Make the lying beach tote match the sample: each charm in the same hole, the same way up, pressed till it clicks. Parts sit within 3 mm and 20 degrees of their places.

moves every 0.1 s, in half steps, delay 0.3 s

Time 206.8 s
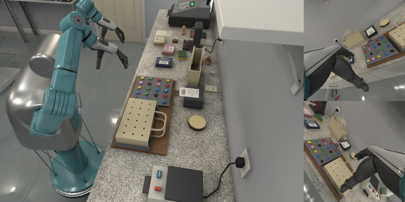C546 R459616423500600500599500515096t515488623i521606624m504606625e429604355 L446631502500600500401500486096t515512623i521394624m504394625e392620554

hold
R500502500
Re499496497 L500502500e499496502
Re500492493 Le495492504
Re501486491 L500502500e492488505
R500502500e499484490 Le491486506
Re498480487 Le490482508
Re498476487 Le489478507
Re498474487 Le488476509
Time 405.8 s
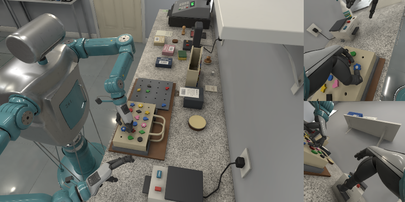C546 R475670330566563541552423537096t515488623i521606624m504606625e368631291 L468683390484599500428489568017t517476606i517431608m507456573e468623480

L491522511502500492500
L496522502
L499526502e502510497
L500528500e502510497
L499534502
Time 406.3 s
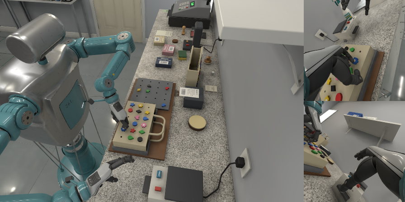C546 R475670330566563541552423537096t515488623i521606624m504606625e368631291 L464687395497600503427496568017t517476606i517431608m507456574e468622480

L496540502
L495538504i499497505
Li499495507
Li498494508
Li498493509
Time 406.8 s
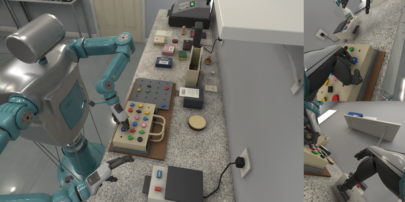C546 R475670330566563541552423537096t515488623i521606624m504606625e368631291 L465689394499600500427499568015t517476606i518434602m507456574e468624480

L492528505t500501500i498491510
L492492505
L498454508509502505500i498490509
L519452526505508503500i498492506e495466539
L538474553502514501500i500501498e496482572
L551496573500520500500i501505495e495502597
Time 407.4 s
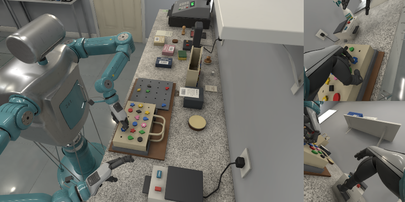C546 R475670330565563541552423537096t515488623i521606624m504606625e368631291 L464684395497600502427497569020t517476606i516426612m507456574e468621481

L561502581500522500500e489510603
L562504582500522500500i501503497e483516597
L561504584500522500500e477514591
L561504584500522500500
L563502585500522500500
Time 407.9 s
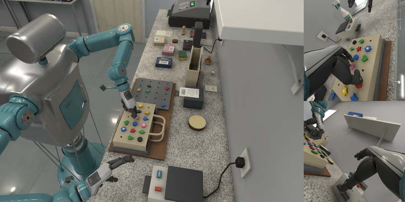C546 R475670330565563541552423537096t515488623i521606624m504606625e368631291 L478681413498600503440497580019t517477606i517429608m507456574e465621504

L561504584500524500500
L561504584498524499500
L562504582498524499500
L564502583501522498500
L561504584501522498500
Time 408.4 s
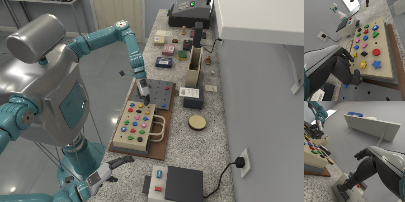C546 R475670330566563541552423537096t515488623i521606624m504606625e368631291 L494682436498600502458498591018t517476606i517430607m507456574e458626523

L561506584500524500500e493518512
L560514583500524500500e498518503
L559522580499524497500e507522492
L558534577499524497500e513528482
L557540576501522498500e520528470
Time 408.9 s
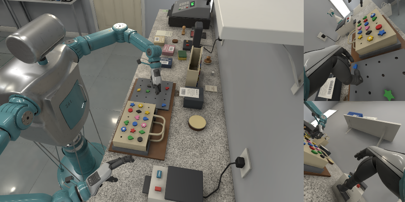C546 R475670330566563541552423537096t515488623i521606624m504606625e368631291 L511684458498600501477499597018t517476606i517430607m507456574e455632528

L552544572501522498500e525526459
L549540565501520498500
L532524540501512498500
hold
L502500504
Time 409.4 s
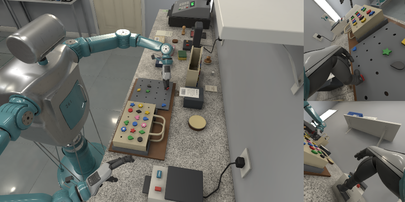C546 R475670330566563541552423537096t515488623i521606624m504606625e368631291 L525694478499600500498500600018t517476606i517430607m507456574e461639519

hold
hold
L501520498500500500500
L500540500
L500544500
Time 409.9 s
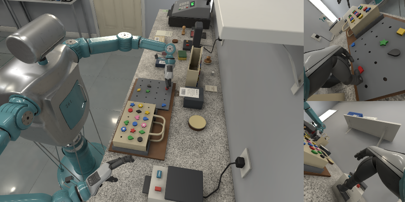C546 R475670330566563541552423537096t515488623i521606624m504606625e368631291 L527695479500600501499499600018t517476606i517430607m507456574e462640517

L503534499
L500518500
L500506500
hold
hold
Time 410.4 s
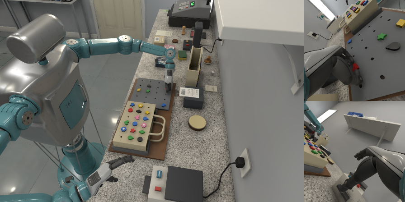C546 R475670330565563541552423537096t515488623i521606624m504606625e368631291 L527703479500600500499500600018t517476606i517430607m507456574e462645515

Lt500499500i500503500
Lt500496500i500505500
hold
Lt500496500i500505500
Li500505500
Lt500498500
Lt500502500i500501500
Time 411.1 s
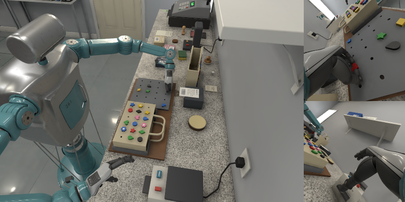C546 R475670330566563541552423537096t515488623i521606624m504606625e368631291 L527703479500600501499499600013t517473606i517434607m507456574e462645515

Lt500499499i500502499m500500498
L500496500m500500497
L498476499t501496499i501503499m500500497
L497452493498498499500i501504499m500500497
L484436469498490499500m500500497
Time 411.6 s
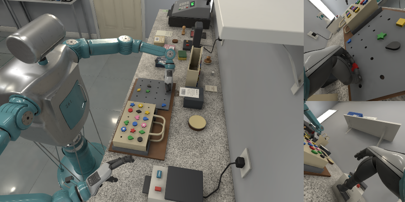C546 R475670330566563541552423537096t515488623i521606624m504606625e368631291 L527703479500600501499499600011t517473606i518437608m507456573e462645515

L471434440500480500500t500497499m500500497e480460544
L460438424500476500500m500500497e481458540
L456446417497474501500m500500497e486462527
L455458412497474501500
L454470406499474502500
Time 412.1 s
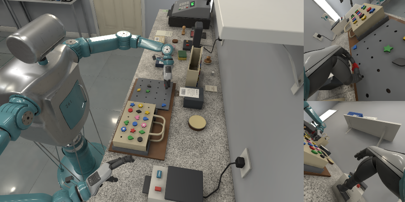C546 R475670330566563541552423537096t515488623i521606624m504606625e368631291 L523690471500600501490499599009t518471607i518437608m507456568e458636524

L453486404499474502500
L453498404499474502500
L454502402497474501500e515468467
L455504405498474499500
L455510419498478499500
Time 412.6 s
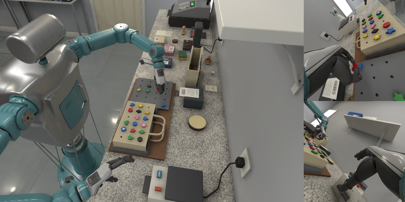C546 R475670330566563541552423537096t515488623i521606624m504606625e368631291 L511682447500600500466500594009t518471607i518437608m507456566e459629523

L462516439499482502500
L478510468
L493502489
L500500500498498499500
hold
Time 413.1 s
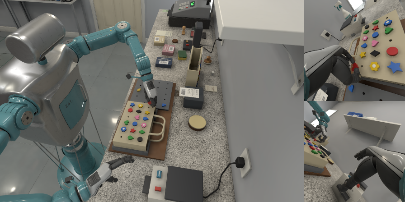C546 R475670330566563541552423537096t515488623i521606624m504606625e368631291 L500684426500600500449500586009t518471607i518437608m507456566e463623514

hold
hold
L500504500500494500500
L502510501500486500500
L500512500500488500500
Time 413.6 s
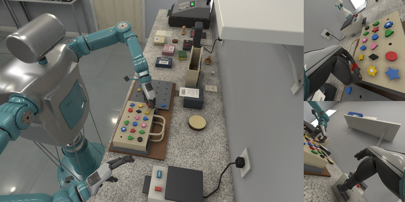C546 R475670330566563541552423537096t515488623i521606624m504606625e368631291 L499684425500600499448501585009t518471607i518437608m507456566e462624514

L500510500
L500510500
L500510500
L500510500
L500510500
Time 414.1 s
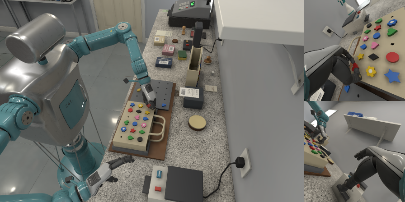C546 R475670330566563541552423537096t515488623i521606624m504606625e368631291 L499686425501600499442501582009t518471607i518437608m507456566e463624514

hold
hold
Lt500498499
Lt500499499i500502499
Lt500501500i500499500
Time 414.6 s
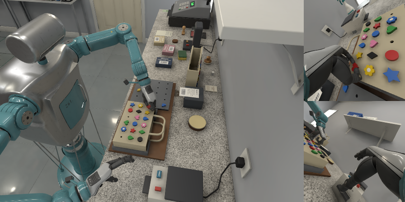C546 R475670330566563541552423537096t515488623i521606624m504606625e368631291 L499688426501600499442501582009t518471607i518437608m507456566e463625513

hold
Lt500502500i500498500
Lt500503500i500498500
Lt500504501i500496500
Lt499503500m500500501
Lt499501500m500500505
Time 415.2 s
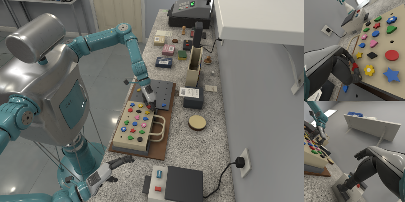C546 R475670330566563541552423537096t515488623i521606624m504606625e368631291 L499688426501600499442501582011t518472607i518435608m507456566e463625513

Li499499499m500500506
Li499500499m500500506
L500488500t500499500
L500476500502500501500m500500502e497480501
L495476509505500503500
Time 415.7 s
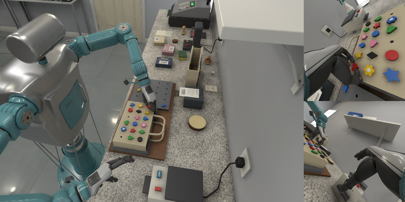C546 R475670330566563541552423537096t515488623i521606624m504606625e368631291 L499689426501600499442501582016t517475607i517431608m507456571e463625513

L489488522508500507500
L484498530506500506500
L483502532
L488510521m500500501
L495518509
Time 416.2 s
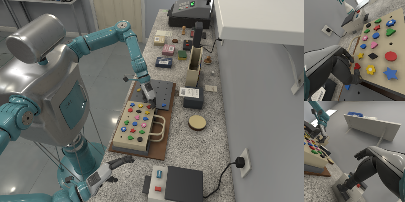C546 R475670330565563541552423537096t515488623i521606624m504606625e368631291 L498684429498600503442496582015t517475607i517431608m507457574e461622516

L499526502
L500528500
L499532502
L498540503i499498503
L495540504i499497505
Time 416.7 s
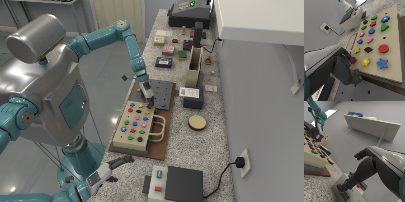C546 R475670330566563541552423537096t515488623i521606624m504606625e368631291 L496687432498600502442497582014t517474607i517433606m507457574e461624518

hold
L494536506i498494508
Li498493509
L494536506509500505500i497492510
L494538506i497491510
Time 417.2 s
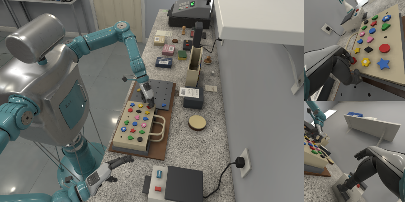C546 R475670330566563541551422537096t515488623i521606624m504606625e368631291 L497688431500600500442500581013t517474607i518435602m507457574e461625519

L494542506i497490510
L494544506i497489510
Li497488510
Li497487510
Li497486509
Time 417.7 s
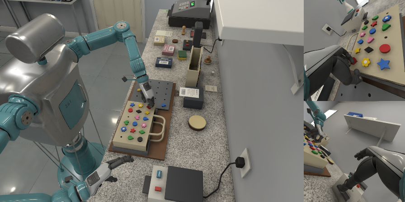C546 R474670330566563541551422537096t515488623i521606624m504606625e368631291 L497688431500600499442501581013t517474607i518436605m507457574e460625519

L494542506t500499499i497487509
L494508506e502488492
L496466507i497487509e498466492
L493460524507488504500i498489506
L485474547502474501500i500498500
L478496566501466498500i501507495
L478504571501462498500i502509494
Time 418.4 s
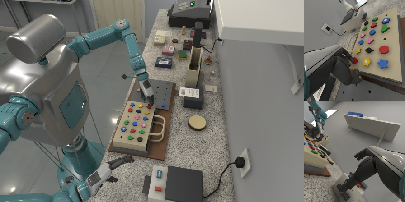C546 R475670330565563541552423537096t515488623i521606624m504606625e368631291 L496683434497600503439496579018t517473606i515423614m507457574e459621520

L478504571500462500500
L476506570500462500500t500500501i501503498
L476510570501462498500
L479514569501462498500e462510543
L480518567500462500500e461512537
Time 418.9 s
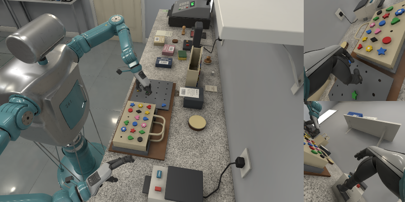C546 R475670330566563541552423537096t515488623i521606624m504606625e368631291 L489683452498600501416497555014t517473606i517432608m507457574e449622535

L478522566498462499500
L478526566499462497500
L479526565501464498500
L486516543500476500500
L495506516
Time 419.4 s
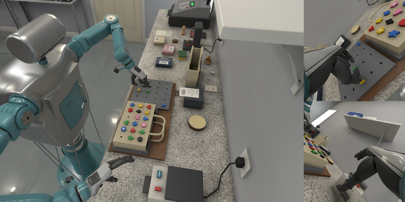C546 R475670330566563541552423537096t515488623i521606624m504606625e368631291 L484688471500600500402500522014t517474607i517432608m507457574e438627546

L501502503502498501500
hold
hold
L501530498500502500500
L501560498
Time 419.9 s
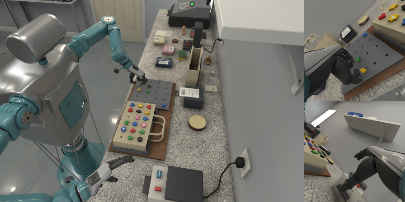C546 R475670330566563541552423537096t515488623i521606624m504606625e368631291 L482690476499600500401499511014t517474607i517432608m507457574e435629548

L500568500498502499500
L498554499e509516494
L498530499e509504494
L500510500
hold
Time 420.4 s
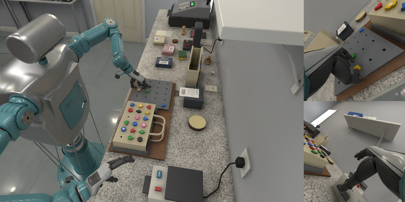C546 R475670330566563541552423537096t515488623i521606624m504606625e368631291 L482702476500600500401500512014t517474607i517432608m507457574e437633547

hold
Lt500499500i500503500
Lt501497500i501505500
Lt501497500
Lt501497500i501505500
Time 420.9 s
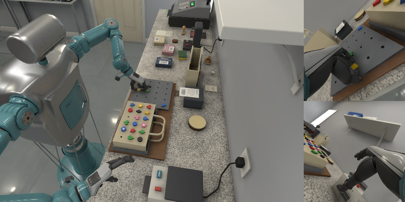C546 R475670330566563541552423537096t515488623i521606624m504606625e368631291 L482703476500600500401500512013t517473607i517432608m507457574e437633547

Lt500497500i500505500
Li500505500
Lt500500499i500501500
Li500502498m500500499
L500496500t500498498m500500497
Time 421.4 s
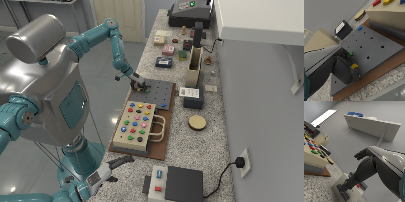C546 R475670330566563541552423537096t515488623i521606624m504606625e368631291 L482703476500600500401500512006t518470607i518439608m507457574e437633547

L499474497t500497498i500504498
L499448490500502500500t500497499m500500497
L495430466500512500500m500500497
L491426438502524501500m500500497
L487432417502530501500m500500497
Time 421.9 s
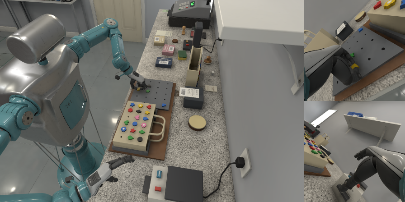C546 R475670330566563541552423537096t515488623i521606624m504606625e368631291 L482698475500600499401500513005t518469606i518440608m507456571e436631547

L485446405500532500500e555456447
L485466397500534500500m500500497e558458435
L483484394500534500500e561470422
L482496391500532500500e561482415
L483500389498532499500e555488414
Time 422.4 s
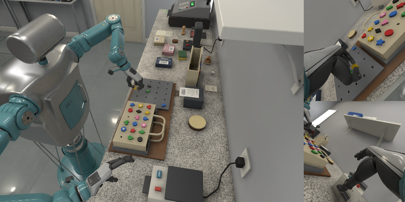C546 R475670330566563541551423537096t515488623i521606624m504606625e368631291 L479682454500600500408500538005t518469607i518440608m507456567e448621535

L483500389497532501500e547490411
L482502391499532502500e540494407
L484502392500532500500e534500409
L485502390498532499500e527500409
L483502389498532499500e521502407
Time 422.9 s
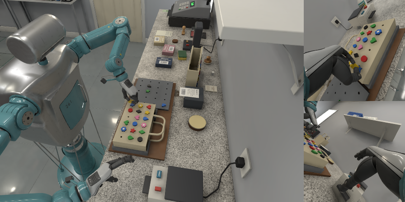C546 R475670330566563541552423537096t515488623i521606624m504606625e368631291 L474682424500600501423499564005t518469606i518440608m507456566e462617511

L483502389498532499500e515506406
L482502391499530502500e509510407
L484504395499530502500e503512410
L486510407498528499500e499518420
L488514427498522499500e497516440
